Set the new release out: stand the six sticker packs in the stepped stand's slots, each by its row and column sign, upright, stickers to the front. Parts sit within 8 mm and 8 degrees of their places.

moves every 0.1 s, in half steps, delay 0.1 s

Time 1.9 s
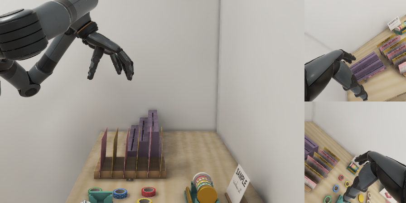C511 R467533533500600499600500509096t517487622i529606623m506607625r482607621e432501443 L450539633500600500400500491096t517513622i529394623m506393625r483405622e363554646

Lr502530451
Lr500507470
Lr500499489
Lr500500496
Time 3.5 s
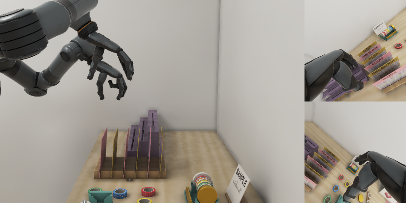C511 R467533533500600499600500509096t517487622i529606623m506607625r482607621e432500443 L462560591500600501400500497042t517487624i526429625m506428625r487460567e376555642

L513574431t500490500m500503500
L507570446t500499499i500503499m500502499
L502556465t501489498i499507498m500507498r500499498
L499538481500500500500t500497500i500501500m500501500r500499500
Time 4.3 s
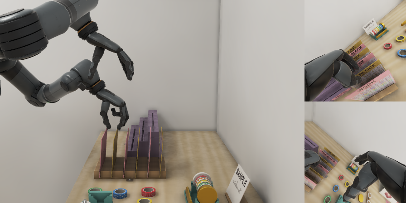C511 R467533533500600499600500509096t517487622i529606623m506607625r482607621e432500443 L465582573500600500400500499021t517473623i525436625m506436624r487459567e379563634

hold
hold
L498514501t500496500i500504500m500504500
L497530499
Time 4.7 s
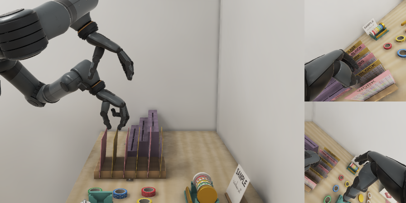C511 R467533533500600499600500509096t517487622i529606623m506607625r482607621e432501443 L465582573500600500400500499021t517472623i525435624m506434624r487459567e379563634

L497536499i500504500m500504500
L500532500t500497500i500504500m500504500
L500522500t500497500i500504500m500504500
L500510500t500497500i500504500m500504500
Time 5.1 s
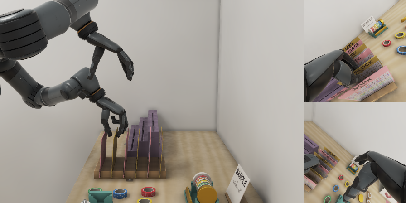C511 R467533533500600499600500509096t517487622i529606623m506607625r482607621e432501443 L465590573500600500400500499011t517467623i525440625m506440624r487459567e376565633

L500504500t500497500i500505500m500504500
L500502500t500497500i500505500m500504500
Lt500497500i500505500m500504500
Lt500497500i500504500m500504500
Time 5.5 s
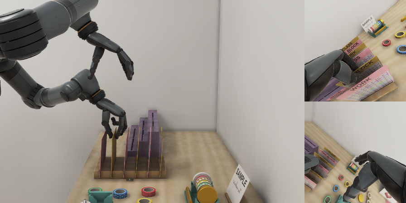C511 R467533533500600499600500509096t517487622i529606623m506607625r482607621e432500443 L465591573500600500400500499002t517464623i524445625m506444624r487459567e375565633

L500496500t500496500m500504500
L498492501t500498499i500502499m500501499
L500484500t501492497i500504498m500503498r500500498
L500474500t502486495i499507497m500505497r500500497
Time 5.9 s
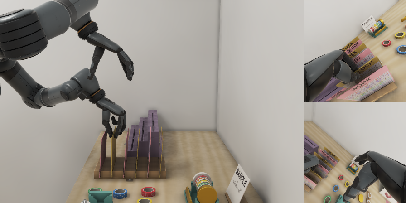C511 R467533533500600499600500509096t517487622i529606623m506607625r482607621e432501443 L465590573500600500400500499000t517463624i524447625m506447624r487459567e376565633

L500464500t502486495m500505497
L500464500t502486495i499508497m500506497r500500497
L500472500r500500497
L499484498
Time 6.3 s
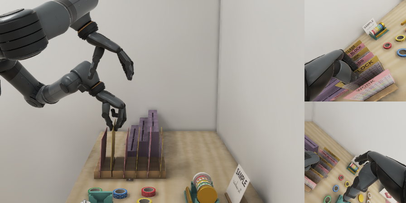C511 R467533533500600499600500509096t517487622i529606623m506607625r482607621e432500443 L465583573500600500400500499000t517461623i524447625m506447624r487459563e378564633

L499492498r500500497
hold
hold
Lr500499497
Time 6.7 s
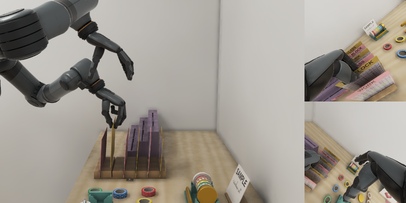C511 R467533533500600499600500509096t517487622i529606623m506607625r482607621e432500443 L465581573500600500400500499000t517461623i524447625m506447624r487459560e379563633

L499498503
L499482509
L501466521
L504456550r500499499e492474529
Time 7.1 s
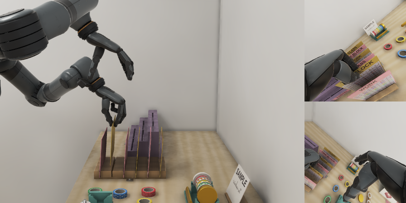C511 R467533533500600499600500509096t517487622i529606623m506607625r482607621e432501443 L465578575500600500400500499000t517461623i524447625m506447624r487458557e379563634

L504454580
L505462599
L507472604
L512478606502500499500
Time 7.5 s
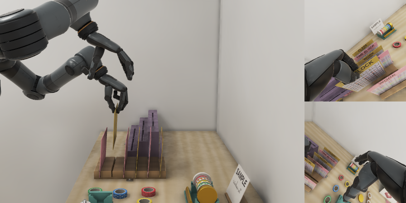C511 R467533533500600499600500509096t517487622i529606623m506607625r482607621e432501443 L466570592500600500400500499000t517461623i524447625m506447624r486457557e374557641

L514482606503502497500
L516486605503502497500
L516488605505500496500
L518490604504500494500
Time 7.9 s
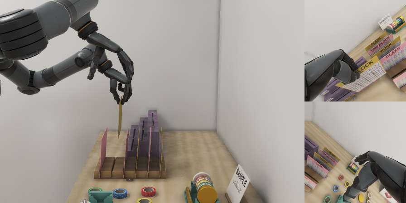C511 R467533533500600499600500509096t517487622i529606623m506607625r482607621e432501443 L469566616502600501400502500000t517461623i524447625m506447624r486457557e366552646

L518494604504502494500
L520498606
L522500605503500497500
L522504605503500497500
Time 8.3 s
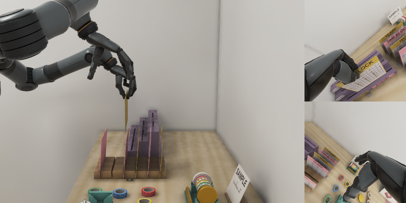C511 R467533533500600499600500509096t517487622i529606623m506607625r482607621e432501443 L473565639505600504400505501000t517461623i524447625m506447624r486457557e362549649

L522510603503500497500
L521520601
L519530595
L513544574
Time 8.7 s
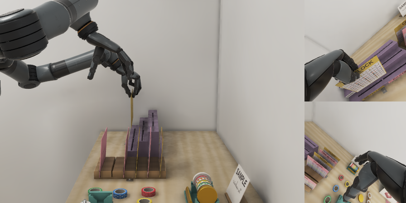C511 R467533533500600499600500509096t517487622i529606623m506607625r482607621e432500443 L477569662506600505400506502000t517461623i524447625m506447624r486457557e364546650

L505552547
L501544521
L500528504
L499514498
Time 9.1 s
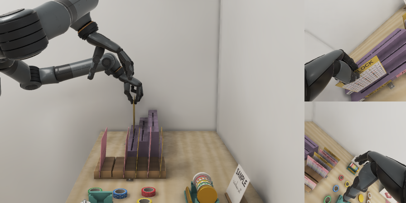C511 R467533533500600499600500509096t517487622i529606623m506607625r482607621e432500443 L478578671506600505400506502000t517461623i524447625m506447624r486457557e366548649

hold
hold
L500500500
hold
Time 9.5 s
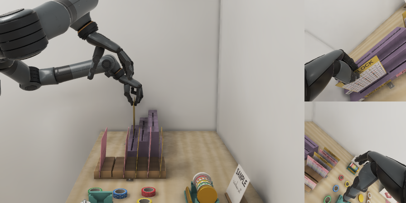C511 R467533533500600499600500509096t517487622i529606623m506607625r482607621e432500443 L478580671507600505400506501000t517461623i524447625m506447624r486457557e366548648

hold
L500504500500502500500
L500510500
L500516500
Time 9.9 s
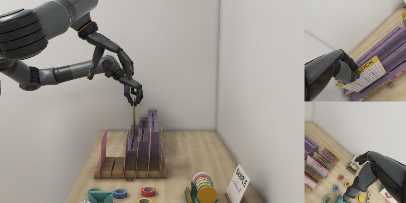C511 R467533533500600499600500509096t517487622i529606623m506607625r482607621e432500443 L478580671506600505400506502000t517461623i524447625m506447624r486457557e366548648

L500516500
L500514496
L500512494498500501500
L500516500494500502500
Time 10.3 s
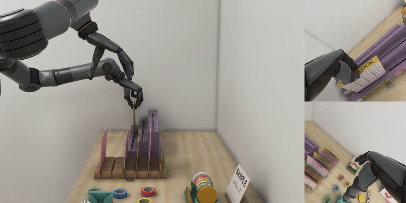C511 R467533533500600499600500509096t517487622i529606623m506607625r482607621e432500443 L478584670506600505400506502000t517461623i524447625m506447624r486457557e366550648

L502520510492500501500
L504524516490500502500
L502522516492500501500
L501512508
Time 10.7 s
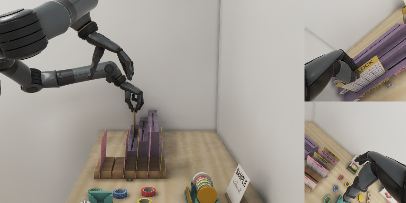C511 R467533533500600499600500509096t517487622i529606623m506607625r482607621e432500443 L479589673505600499400505502000t517461623i524447625m506447624r486457557e368550647

L499502503498498501500
Lt501487495i499509496m500505498
L499500498500500500500
Lt501490497i499507498m500504499
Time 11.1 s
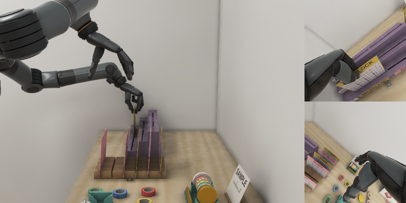C511 R467533533500600499600500509096t517487622i529606623m506607625r482607621e432500443 L479589673505600497400505501000t516461623i524448624m506447624r486457557e369550647

Lt501497499i500502499m500501499
Lt500501500i500499500m500499500
Lt500501500i500498500
Lt500501500i500498500m500498500
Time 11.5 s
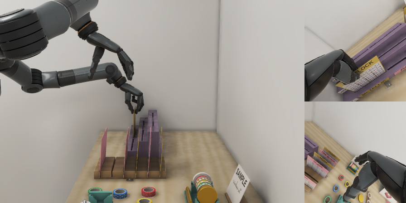C511 R467533533500600499600500509096t517487622i529606623m506607625r482607621e432500443 L479590673505600497400505501000t517463623i524446625m506446624r486457557e369551647

L500496500t500502500i500498500m500497500
L500492500t500506500i501493500m500493500r500501502
L500478494t500509500i501490500m500490500r500501505
L499464479t500507500i501491500r500503506
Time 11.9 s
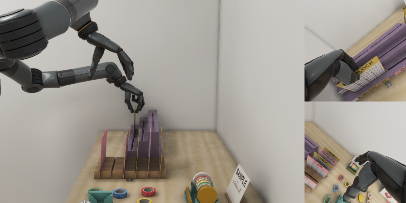C511 R467533533500600499600500509096t517487622i529606623m506607625r482607621e432500443 L479588673505600497400505501008t516466623i524442625m506442624r487458557e369550647

L501454451r500502506
L504450419r500501505
L508454403r500500504
L510466396
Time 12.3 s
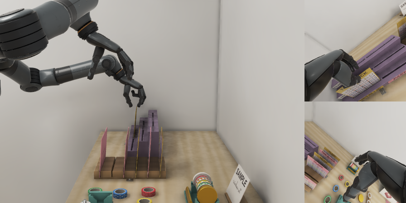C511 R467533533500600499600500509096t517487622i529606623m506607625r482607621e432500443 L480578660505600498400505501020t516472623i525435625m506435624r487460565e367550648

L512474395501500502500
L514478394
L517480393499500503500
L519484392500498504500
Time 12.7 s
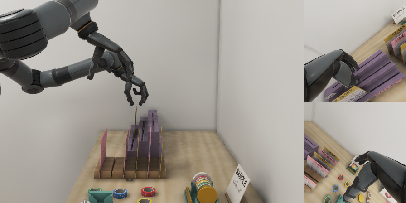C511 R467533533500600499600500509096t517487622i529606623m506607625r482607621e432500443 L483573637504600498400504501020t516472623i525435625m506435624r487460566e370551646

L519486392
L521490392501500502500
L524494393501500502500
L524496395501500504500
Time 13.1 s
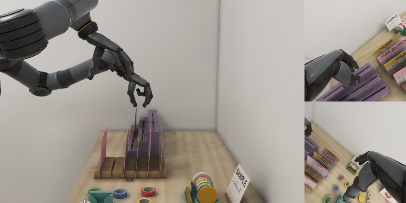C511 R467533533500600499600500509096t517487622i529606623m506607625r482607621e432500443 L488570613502600499400502500020t516472623i525435625m506435624r487460566e380553641

L524500395
L524506395501498502500
L523516395
L522526400
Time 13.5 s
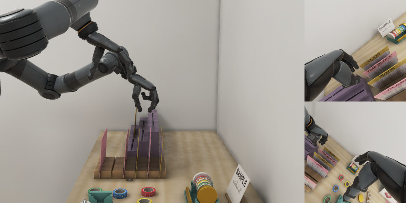C511 R467533533500600499600500509096t517487622i529606623m506607625r482607621e432500443 L493571590500600500400500499020t516472623i525435625m506435624r487460566e393555632

L516538417
L509546439
L503540467
L500528487
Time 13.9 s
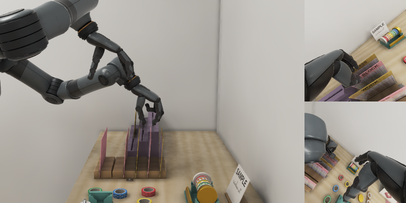C511 R467533533500600499600500509096t517487622i529606623m506607625r482607621e432500443 L497579574500600500400500499020t516472623i525435625m506435624r487460566e400558623

L499516498
hold
hold
L500500500
hold
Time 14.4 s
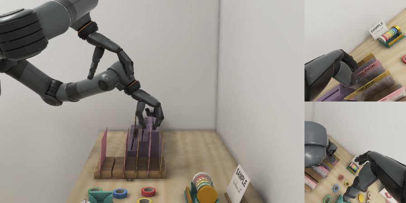C511 R467533533500600499600500509096t517487622i529606623m506607625r482607621e432500443 L497582573500600500400500499020t516472623i525435625m506435624r487460566e399560621

hold
L500514500t500496500i500505500m500504500
L500528500
L500534500i500505500
L501530502t500497501i499505500m500504501
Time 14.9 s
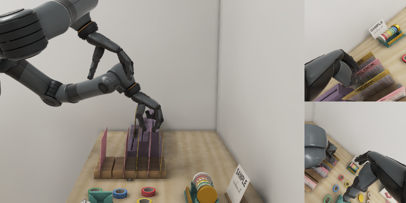C511 R467533533500600499600500509096t517487622i529606623m506607625r482607621e432501443 L497585573500600500400500499015t516469623i525438625m506438624r487460566e398561621

L498522501t500497501i500505500m500504501
L498512501t500496500i499506500m500505500
L500504500t500494500i499506500m500506500
Lt500494500i500505500m500506500
